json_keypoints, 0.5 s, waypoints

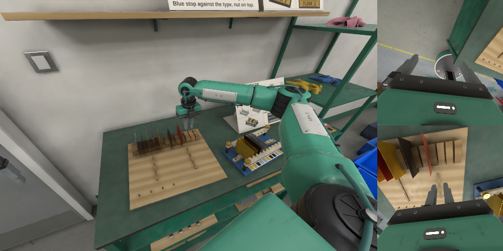R 619 -350 163, 0 0 -100, -16 -99 0, 18. L 553 288 264, 0 0 -100, 0 -100 0, 110. Base. Head -32 38. Camera 129 -46 624, 67 -41 -62, -53 -85 0
{"right": {"points": [618.9, -349.5, 283.1, 621.8, -330.8, 163.1, 615.7, -368.3, 163.1]}, "left": {"points": [553.2, 287.8, 383.6, 553.0, 222.8, 263.6, 552.9, 352.8, 263.6]}, "base": [0.0, 0.0, 0.000], "head": [-0.555, 0.667]}

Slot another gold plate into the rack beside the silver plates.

{"right": {"points": [715.3, -220.2, 271.1, 718.8, -201.9, 151.1, 710.9, -239.1, 151.2]}, "left": {"points": [553.2, 288.4, 383.4, 553.1, 223.4, 263.4, 553.0, 353.4, 263.3]}}
